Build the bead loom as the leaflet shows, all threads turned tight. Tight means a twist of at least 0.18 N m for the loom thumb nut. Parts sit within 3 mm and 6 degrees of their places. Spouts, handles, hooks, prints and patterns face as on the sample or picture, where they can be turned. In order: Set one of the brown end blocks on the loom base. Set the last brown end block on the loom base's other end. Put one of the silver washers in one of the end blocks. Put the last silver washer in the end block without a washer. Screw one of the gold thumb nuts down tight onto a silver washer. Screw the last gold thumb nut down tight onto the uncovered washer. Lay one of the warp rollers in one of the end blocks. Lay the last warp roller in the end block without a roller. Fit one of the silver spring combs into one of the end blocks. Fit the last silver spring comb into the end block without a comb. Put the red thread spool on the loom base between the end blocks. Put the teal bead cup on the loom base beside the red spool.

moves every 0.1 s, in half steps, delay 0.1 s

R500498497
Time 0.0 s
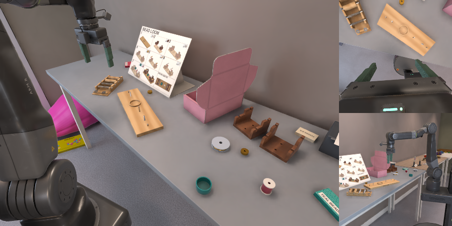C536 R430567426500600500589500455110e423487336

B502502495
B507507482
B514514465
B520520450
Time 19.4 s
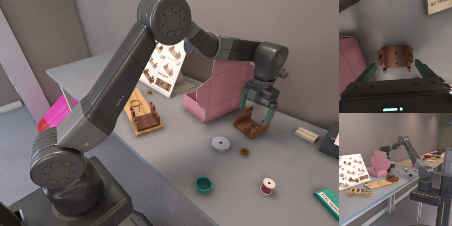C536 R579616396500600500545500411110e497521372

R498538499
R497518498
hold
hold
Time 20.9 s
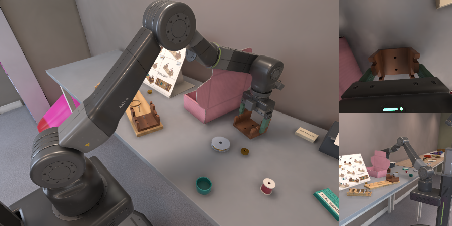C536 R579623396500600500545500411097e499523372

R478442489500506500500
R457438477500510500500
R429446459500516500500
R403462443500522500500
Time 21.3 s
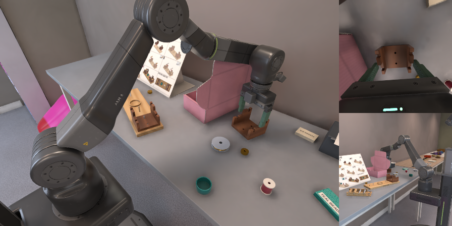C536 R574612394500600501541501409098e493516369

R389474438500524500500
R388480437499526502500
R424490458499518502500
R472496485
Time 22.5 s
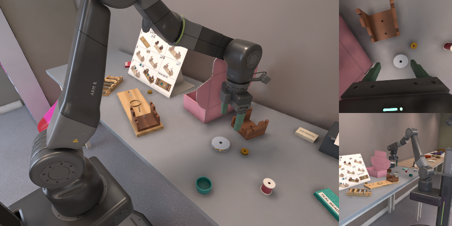C536 R553604381500600500524501403093e476500360

R571484541500486500500
R581486548500484500500
R575496543500486497500
R557510533500490497500
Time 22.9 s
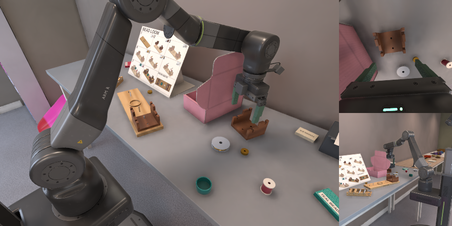C536 R567601390499600500532500405110e485508365

R535520520501494498500
R517524510500496500500
R505514503
hold
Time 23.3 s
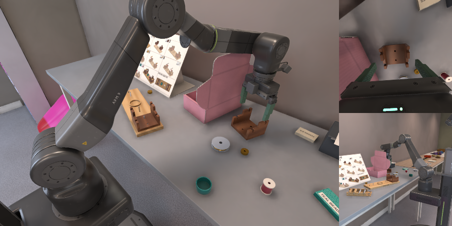C536 R577605395500600500537500407110e493516369

R497498500501500498500
hold
hold
R496516499
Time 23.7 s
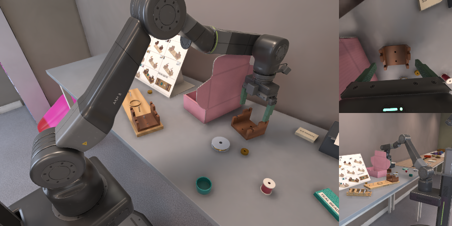C536 R577606395500600500538500407110e493516369

R496538499
R496556499
R497564500
R498556499
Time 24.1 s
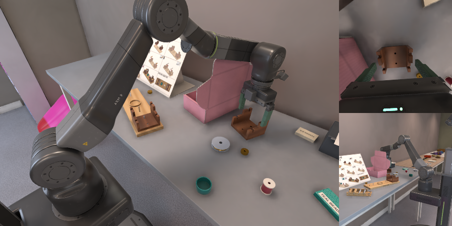C536 R576614395500600500538500407110e495518370

R498538499
R498518499
R497504500
R497498500
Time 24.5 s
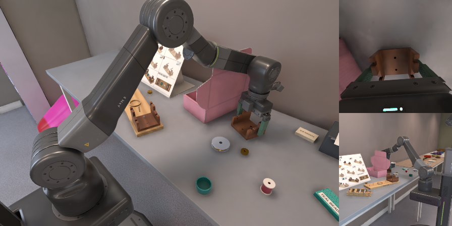C536 R576623395500600500538500407110e497521372

hold
R498498499500500500475
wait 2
R497498500
hold
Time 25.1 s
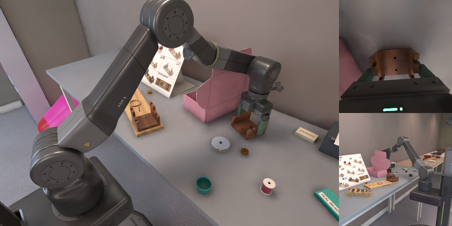C536 R576623395500600500538500407096e498521372

hold
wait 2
R497480500
R496460499
R483444490500504500500
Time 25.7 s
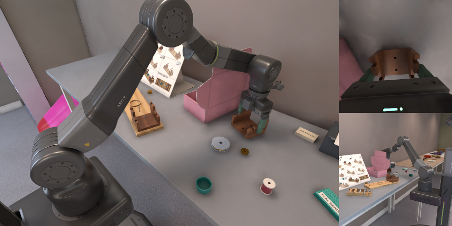C536 R576619395500600500538500407097e496520371

R465440480500510500500
R435446464500514500500
R410458451500518500500
R397470441500522500500
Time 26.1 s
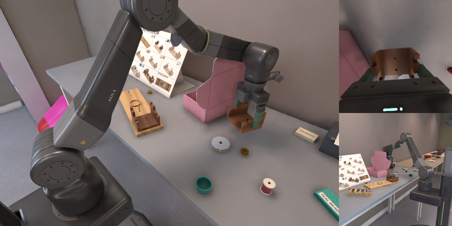C536 R566609389500600500530500405097e488511367

R391480440500522500500
R388484440499524502500
R386482446499526502500
R384482459499526502500
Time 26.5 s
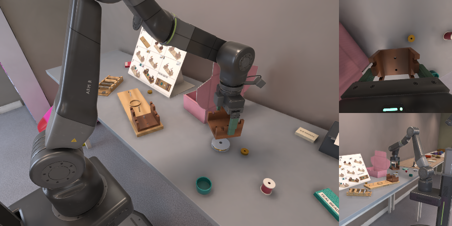C536 R542605376500600500512500401097e470496357

R378480475500528500500
R377478493500530500500
R377476511499530502500
R382474531500530503500
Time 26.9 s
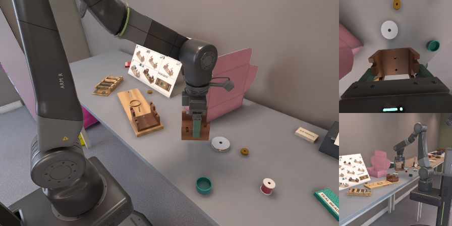C536 R516601372501600500490500401097e449487348

R388474548502530501500
R393474561502530501500
R399474570502532501500
R404474579500532503500
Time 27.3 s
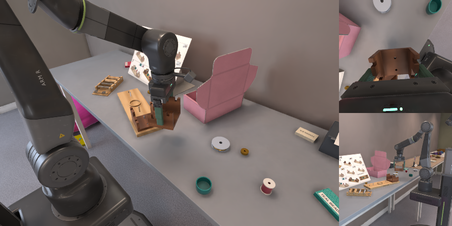C536 R491596383501600500467500406097e431484339

R410476585500532503500
R415476592502530501500
R417474596502530501500
R421476601502530501500
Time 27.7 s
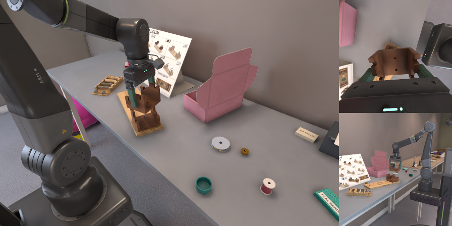C536 R470590403501600500443500418097e426484337

R427476605502530501500
R437476610502530501500
R443478614500528503500
R451482620502526501500
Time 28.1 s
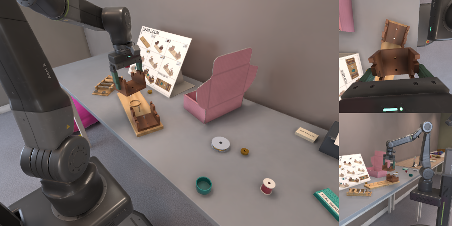C536 R457586423501600500428500431097e427484344

R460486621502526501500
R466502620500524500500
R470526614500522500500
R474558595502520501500
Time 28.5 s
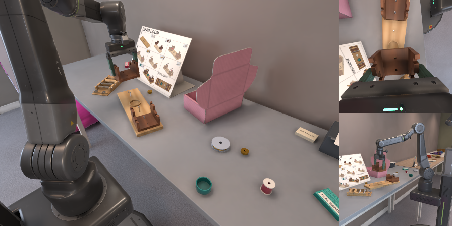C536 R448585449501600499416500446097e427488364

R481580572502518501500
R489584543503514500500
R495578521503510500500
R499560509
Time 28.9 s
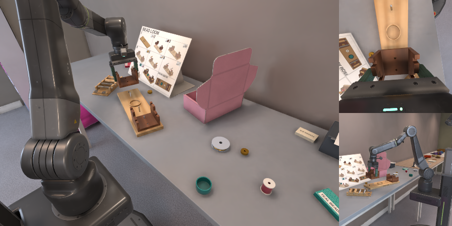C536 R444604463500600500409500458097e426497385

R500542503
R500520500
R500506497
hold
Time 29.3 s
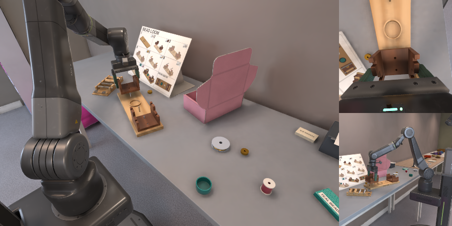C536 R444610464500600500409500458097e426499389

hold
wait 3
R502498497
hold
hold
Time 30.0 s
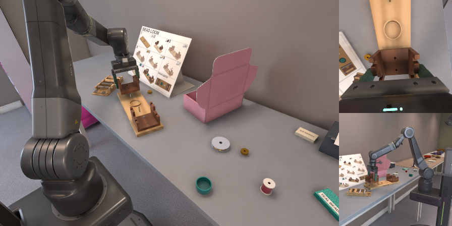C536 R444610463500600500409500458097e426499389

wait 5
R501504496
R501508496
R501508498
R501508498
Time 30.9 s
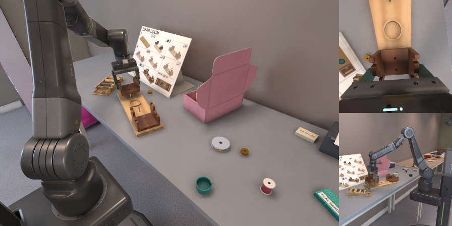C536 R445612463500600500409500458097e426499389

R501508498
R500508497
R500510497
R500514497
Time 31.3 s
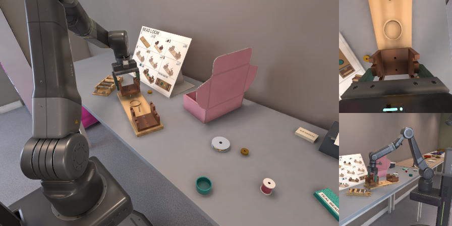C536 R445613463501600500409501458097e426500390

R500520497
R500524497
R500500500
R501500498
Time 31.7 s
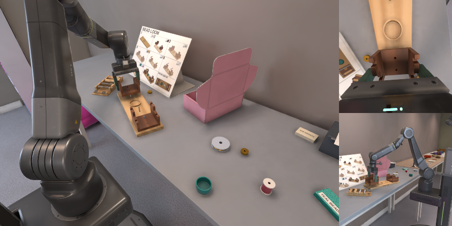C536 R445613463501600500409501458097e426500390

hold
R501498496
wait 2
R501490496
R501484496
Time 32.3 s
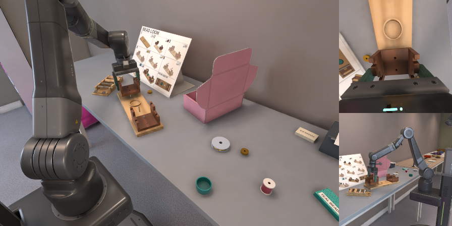C536 R445613463500600501409500458097e426500390

R500486497
hold
hold
hold
